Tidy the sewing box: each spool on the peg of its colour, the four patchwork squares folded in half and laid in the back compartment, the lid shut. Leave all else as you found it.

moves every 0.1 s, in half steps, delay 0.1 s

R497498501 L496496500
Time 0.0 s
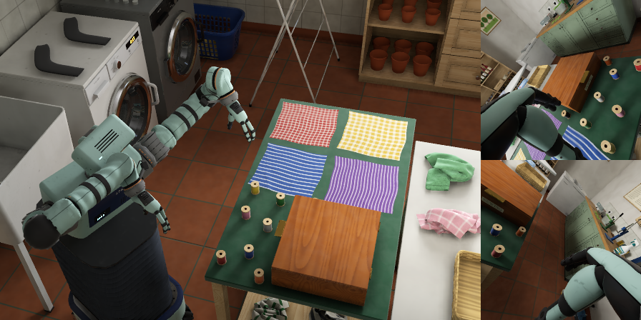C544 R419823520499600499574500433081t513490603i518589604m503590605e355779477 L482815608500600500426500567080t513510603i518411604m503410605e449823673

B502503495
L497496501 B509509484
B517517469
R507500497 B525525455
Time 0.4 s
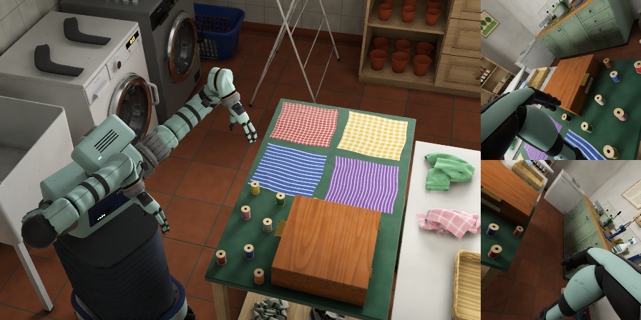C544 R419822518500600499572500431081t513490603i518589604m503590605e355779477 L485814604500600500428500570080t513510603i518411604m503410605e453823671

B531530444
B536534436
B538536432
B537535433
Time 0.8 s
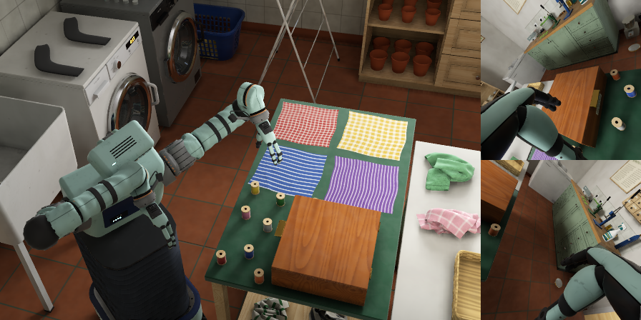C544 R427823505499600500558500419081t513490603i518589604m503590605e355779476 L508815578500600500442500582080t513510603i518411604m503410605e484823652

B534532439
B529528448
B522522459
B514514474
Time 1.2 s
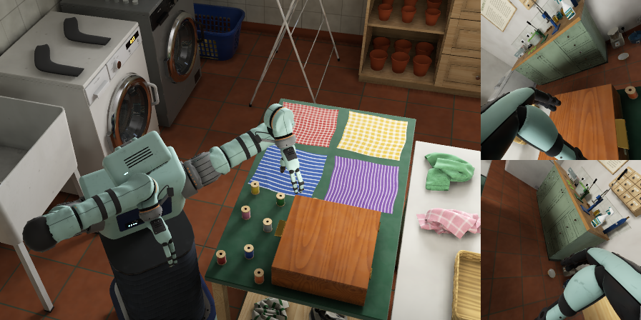C544 R431823491499600500543500410081t513490603i518589604m503590605e354779476 L523815548500600500458500591080t513510603i518411604m503410605e514822624

B506506489
hold
hold
hold
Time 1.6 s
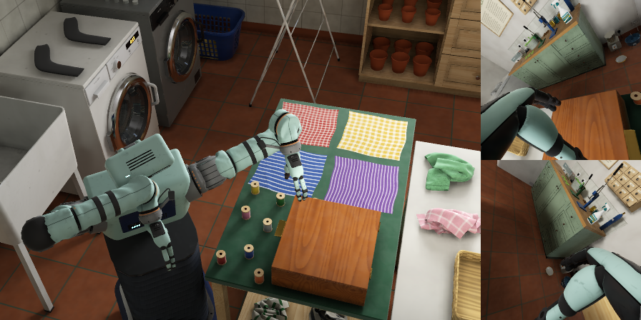C544 R430823489499600500540500408081t513490603i518589604m503590605e354779476 L524815543500600500461500592080t513510603i518411604m503410605e521823616

hold
hold
hold
hold
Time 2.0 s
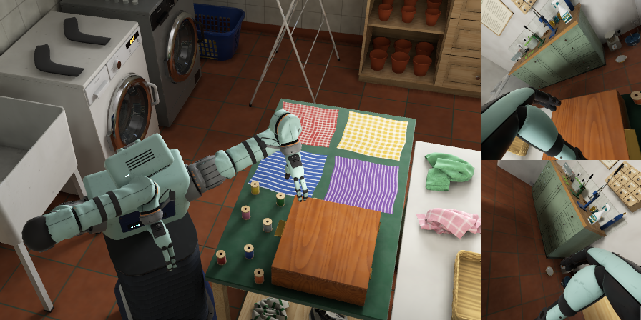C544 R431823489499600500540500408081t513490603i518589604m503590605e354779476 L525815543500600500461500592080t513510603i518411604m503410605e521823616

hold
R497500501 L497498501
hold
Re503496499 Le499492506
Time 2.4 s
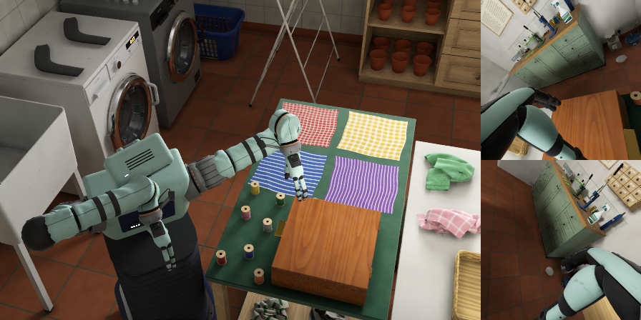C544 R430823489499600500540500408081t513490603i518589604m503590605e354779476 L525815543500600500460500592080t513510603i518411604m503410605e521823616

Re503490499 Le497488510
Re501488498 Le497486512
R497500501e502490497 L496498502e497486512
Re504488498 Le496484514
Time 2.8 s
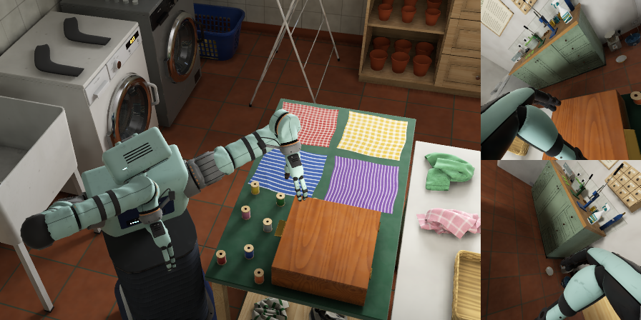C544 R430823489499600500540500408081t513490603i518589604m503590605e354777476 L525815543500600500460500592080t513510603i518411604m503410605e520821618

Re503486499 Le495482516
Re503484499 L497498501e494480518
Re503482499 Le494478518
Re503480499 Le493474519
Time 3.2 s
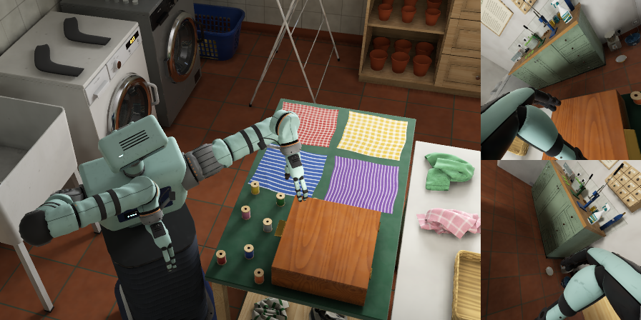C544 R430823489499600500540500408081t513490603i518589604m503590605e355773476 L525815543500600500460500592080t513510603i518411604m503410605e519817622

Re503480499 Le493472519
R497500501e504480500 Le493472519
Re504480500 Le493470519
Re503478502 L497498501e493470519
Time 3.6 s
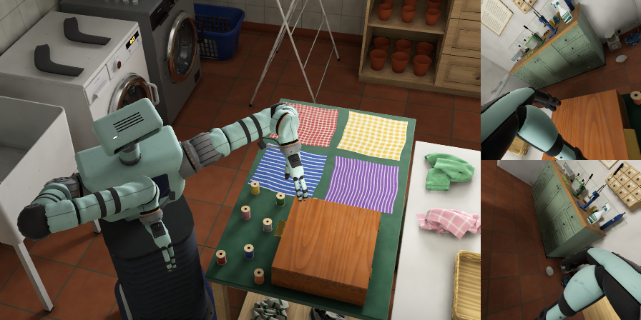C544 R430823489499600500540500408081t513490603i518589604m503590605e355768476 L525815543500600500461500592080t513510603i518411604m503410605e517811626

Re503478502 Le493470516
Re503480502 Le494470515
Re503482502 Le495472513
Re504484500 Le496476511
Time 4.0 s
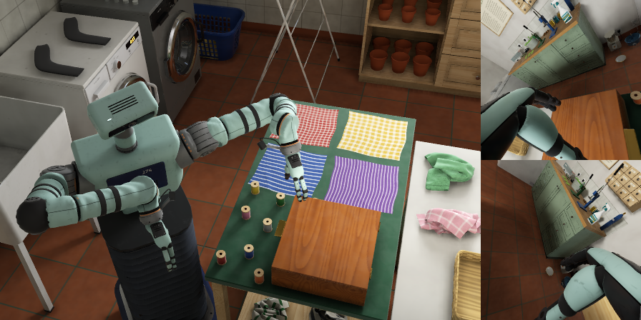C544 R430823489499600500540500408081t513490603i518589604m503590605e356763477 L525815543500600500461500592080t513510603i518411604m503410605e516804630

R497496501e506482501 Le496472511
Re505480503 Le495466513
R496498502e505484503 Le496472511
Re504488500 Le498478508
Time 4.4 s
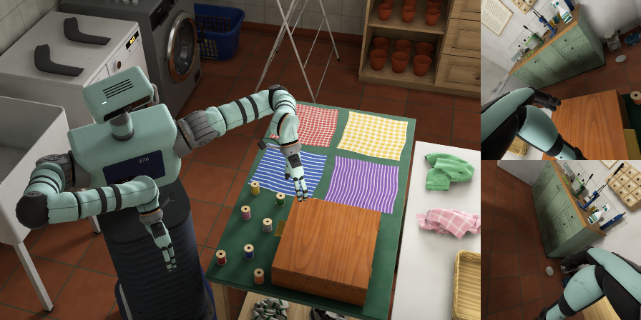C544 R430823489499600500540500408081t513490603i518589604m503590605e357758478 L525815543500600500461500592080t513510603i518411604m503410605e515797633

Re506484501 Le498474508
Re507480504 Le497466510
Re506484501 Le497470510
Re506486501 L498496503e496472507
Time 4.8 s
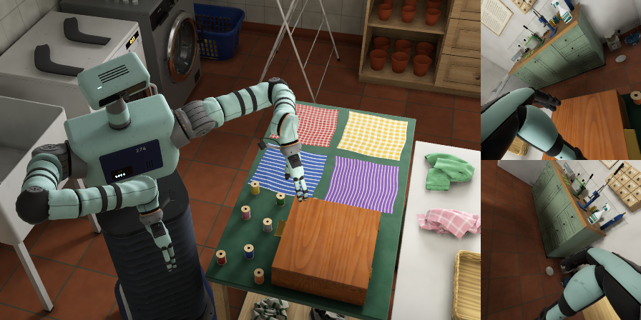C544 R430823489499600500540500408081t513490603i518589604m503590605e358754478 L525815543500600500461500592080t513510603i518411604m503410605e514791635

R497496501e506484501 Le496470507
Re508484502 Le497470505
Re508484502 Le497470505
Re506488501 Le498476503
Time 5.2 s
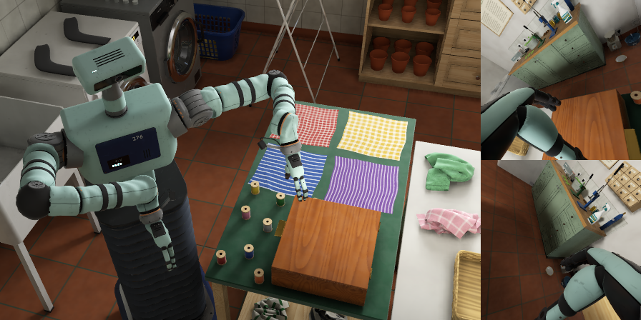C544 R430823489499600500540500408081t513490603i518589604m503590605e359751479 L525815543500600500461500592080t513510603i518411604m503410605e513785637

Re504490500 Le499482502
Re503492502 L497494501e498484499
R497494501e503490502 Le499486502
Re503494502 Le498490499
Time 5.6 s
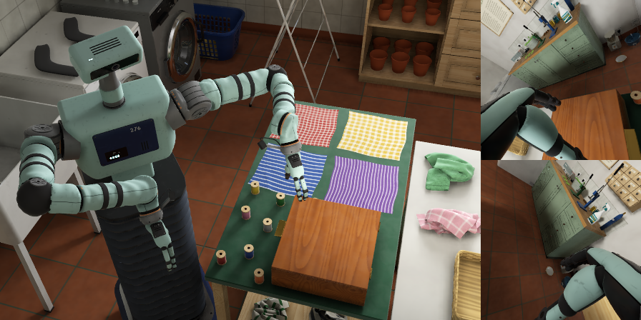C544 R430823489499600500540500408081t513490603i518589604m503590605e361748479 L525815543500600500461500592080t513510603i518411604m503410605e512780638

hold
Re502494501 L496494502e499492502
R496496502e502496501 Le499492502
Re500494500
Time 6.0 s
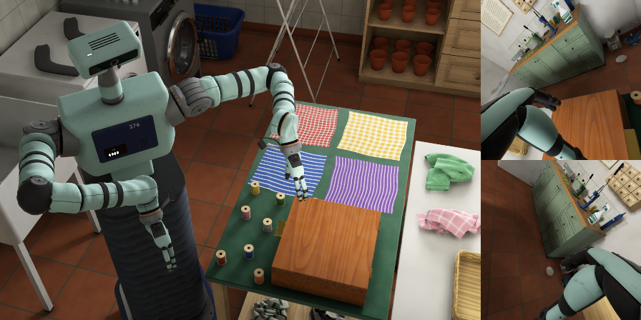C544 R430823489499600500540500408081t513490603i518589604m503590605e361747479 L525815543500600500461500592080t513510603i518411604m503410605e512778638

hold
hold
hold
hold
L492502498499492497500t500497501i500503501m500504500
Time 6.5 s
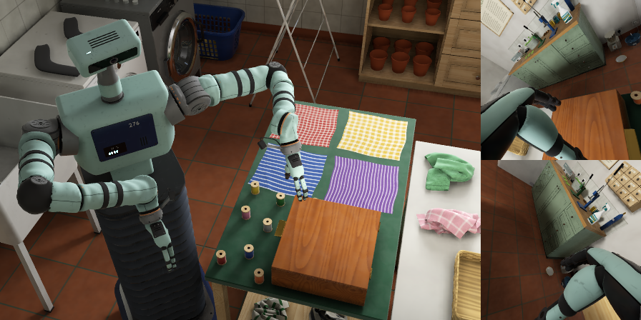C544 R430823489499600500540500408081t513490603i518589604m503590605e361747479 L525815543500600500461500592080t513510603i518411604m503410605e512777638

L486508496496482495500t500491501i500509501m500509500
L484510495494480494500t500488501i500511501m500512500
L484512495494480494500t500488500i500512500m500512500
L484514495495478492500t500489500i500511500m500512500
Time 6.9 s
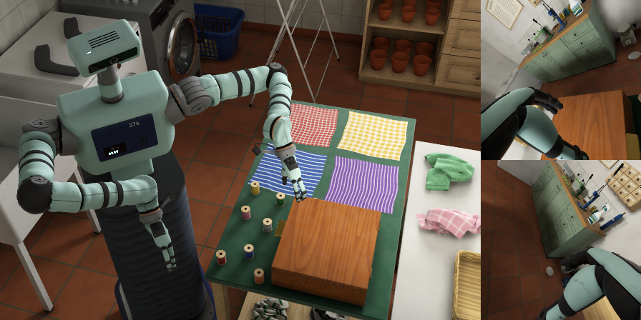C544 R430823489499600500540500408081t513490603i518589604m503590605e361746479 L523818542503600497450504586067t513501605i518421606m503420605e512777637

L484516495497476493500t500489500i500511500m500512500e506514485
L484518495494476494500t500497500i500503500m500505500e505518484
L484518495494476494500t500488499i500506499m500503499e506520482
L485518498495474492500t500499500i500502500m500502500
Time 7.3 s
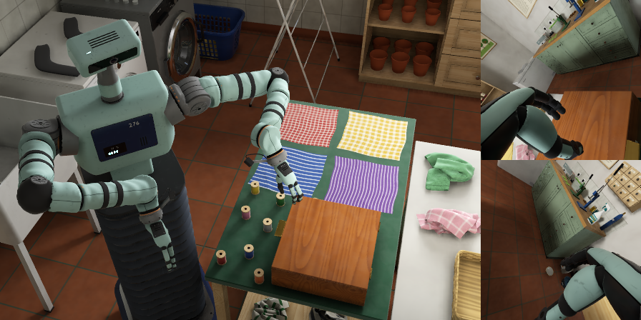C544 R430823489499600500540500408081t513490603i518589604m503590605e361746479 L520822540509599495435510575047t513491605i518431606m503431605e513780635

L485520498493474491500t500496500i500505500m500505500
L485520498493474491500t500493499i500506500m500503500
L484520500495472492500t502478495i500515497m500507498
L484522500494472494500t500498500i500502500m500501500
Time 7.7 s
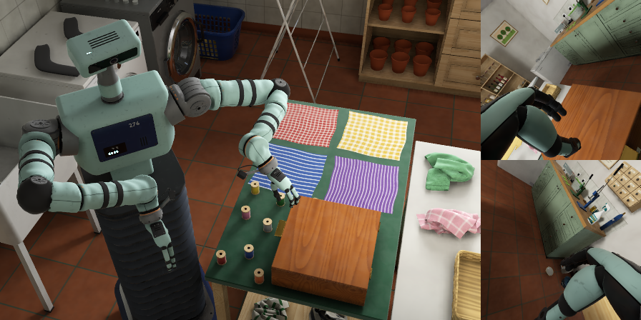C544 R430823489499600500540500408081t513490603i518589604m503590605e361746479 L517828540516598493422517560035t513484604i518437605m504435605e514787629

L484524500492472493500t500505501i500496501
L484524500493472491500t499511502
L486524501494472490500
L486524501495472492500
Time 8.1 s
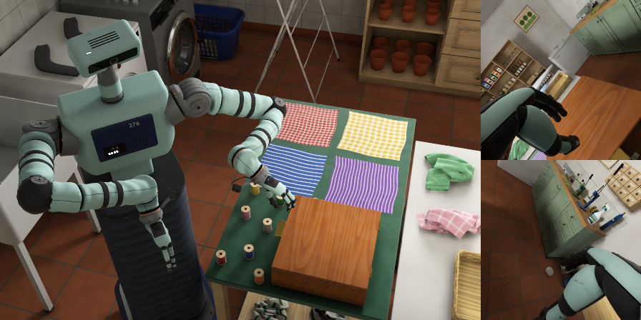C544 R430823489499600500540500408081t513490603i518589604m503590605e361746479 L515834539523597492412524540034t513484604i518437606m504436605e511802623

L486522501495474492500
L490512501497484493500
L495502501
hold
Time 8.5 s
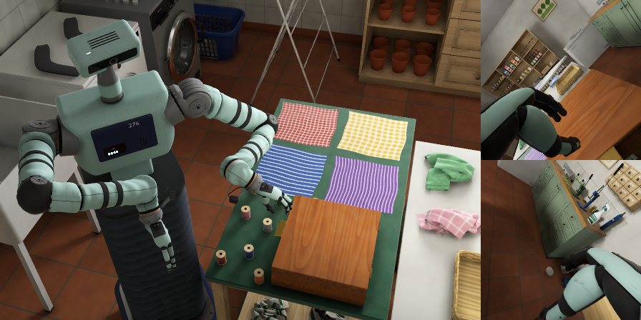C544 R430823489499600500540500408081t513490603i518589604m503590605e361746479 L513838539529596493408529525036t513485604i518436606m504436605e504815618

hold
hold
hold
L496494502
L495492501
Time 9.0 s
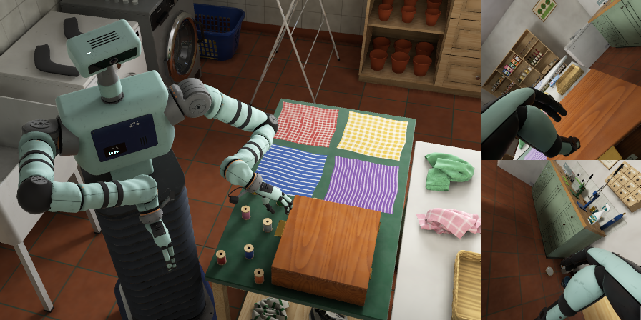C544 R430823489499600500540500408081t513490603i518589604m503590605e361746479 L513838540529596493408529525036t513485604i518436606m503436605e504816618

hold
hold
hold
L495506504498500492500
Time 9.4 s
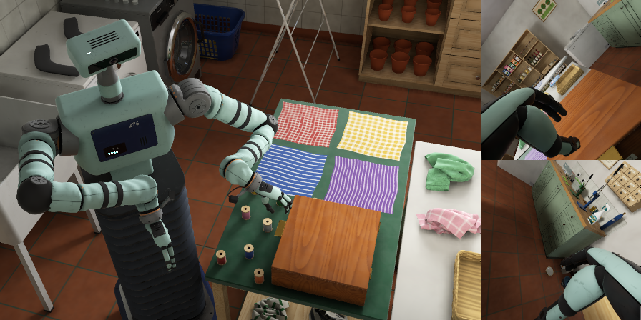C544 R430823489499600500540500408081t513490603i518589604m503590605e361746479 L513838540529596493408529525036t513485604i518436606m504436605e503816618

L490516508496498484500
L489520510494498478500
L489524510493498477500
L489526510494498475500e495502501
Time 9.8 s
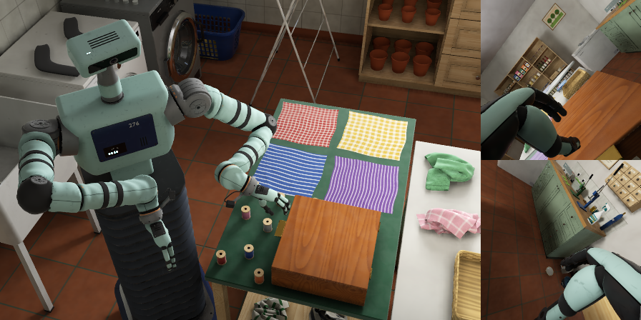C544 R430823489499600500540500408081t513490603i518589604m503590605e361746479 L512842541541591491412542523036t513485604i518436606m504436605e502817619

L488526509495498474500
L488526509492498474500
L489528510492498474500e473526507
L489528510495498474500e466532510
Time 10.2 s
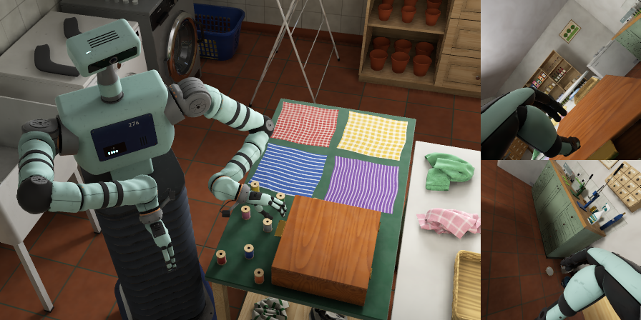C544 R430823489499600500540500408081t513490603i518589604m503590605e361746479 L510848543558580487422560519036t513485604i518436606m504436605e500819620

L487528511495498474500e466530506
L488528509492498474500e466528506
L490526508493500477500e467524504
L490522508494500478500e473520503
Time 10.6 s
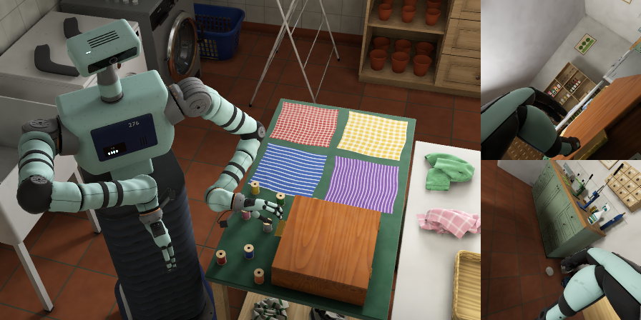C544 R430823489499600500540500408081t513490603i518589604m503590605e361746479 L509854544573566484435575514036t513485604i518436606m503436605e492825621

L490518508495500481500e477518500
L492510505497500489500e484512500
hold
hold
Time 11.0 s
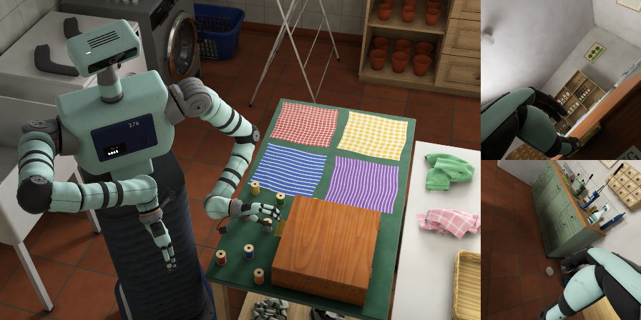C544 R430823489499600500540500408081t513490603i518589604m503590605e361746479 L508858545580557483444582512036t513485604i518436606m504436605e487829622

hold
hold
L499496502
L501498503
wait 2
L497496501
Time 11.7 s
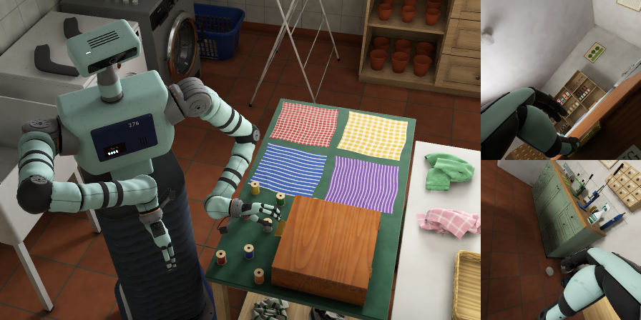C544 R430823489499600500540500408081t513490603i518589604m503590605e361746479 L508858546580557483444582512036t513485604i518436606m503436605e487829622

hold
L497498501
L499506502
L499514502
L502516501
L504516500
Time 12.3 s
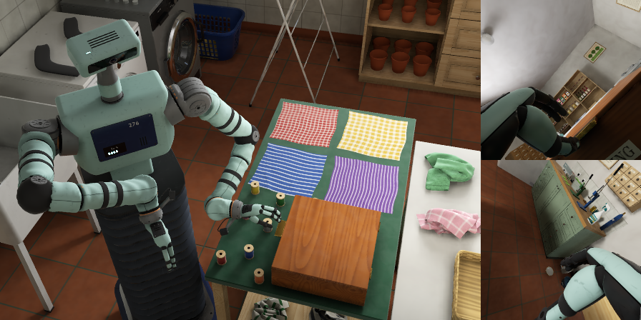C544 R430823489499600500540500408081t513490603i518589604m503590605e361746479 L508861546580557483444582512036t513485604i518436606m503436605e487830622

L505514499
L505512499
L511508497
L516504496
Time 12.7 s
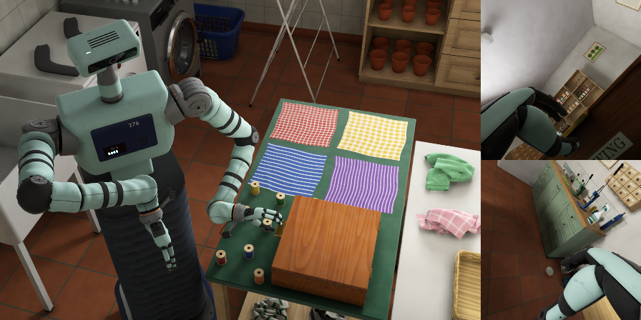C544 R430823489499600500540500408081t513490603i518589604m503590605e361746479 L510864545580557483444582512036t513485604i518436606m504436605e486830621

L518502497
L518500497
L516498496
L512496495
